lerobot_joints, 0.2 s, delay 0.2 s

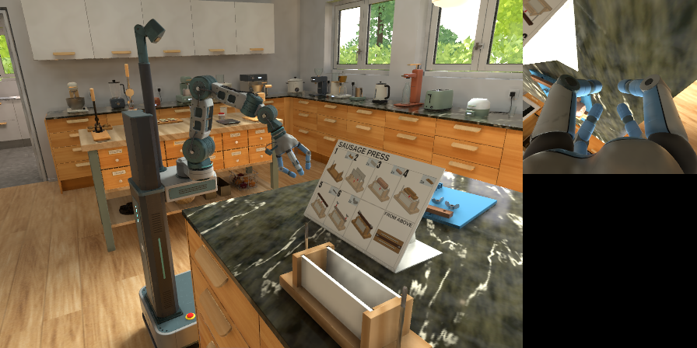R joints 94 -45 3 116 0 31 -107, 348 -502 113, 34 -38 -86, 55 82 -15, 44, tips 0 -32 157, 32 0 157, 0 32 157, -32 0 157. Torso joints 584. Base. Camera -476 -1585 553, 48 82 -32, 85 -52 -3
{"j1.pos": 93.7, "j2.pos": -45.2, "j3.pos": 2.9, "j4.pos": 115.9, "j5.pos": -0.2, "j6.pos": 30.8, "j7.pos": -107.1, "grip.pos": 28, "thumb_x.pos": 0.0, "thumb_y.pos": -31.5, "thumb_z.pos": 157.4, "index_x.pos": 31.9, "index_y.pos": 0.0, "index_z.pos": 157.3, "middle_x.pos": 0.0, "middle_y.pos": 31.6, "middle_z.pos": 157.5, "ring_x.pos": -31.9, "ring_y.pos": 0.0, "ring_z.pos": 157.3, "t1.pos": 583.7, "forward.pos": 0.0, "left.pos": 0.0, "turn_left.pos": 0.0}

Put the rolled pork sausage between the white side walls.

{"j1.pos": 93.7, "j2.pos": -45.2, "j3.pos": 2.8, "j4.pos": 115.9, "j5.pos": -0.4, "j6.pos": 30.9, "j7.pos": -107.3, "grip.pos": 28, "thumb_x.pos": 0.0, "thumb_y.pos": -31.6, "thumb_z.pos": 157.4, "index_x.pos": 32.0, "index_y.pos": 0.0, "index_z.pos": 157.3, "middle_x.pos": 0.0, "middle_y.pos": 31.7, "middle_z.pos": 157.4, "ring_x.pos": -32.0, "ring_y.pos": 0.0, "ring_z.pos": 157.2, "t1.pos": 583.7, "forward.pos": 26.8, "left.pos": -0.5, "turn_left.pos": -2.3}
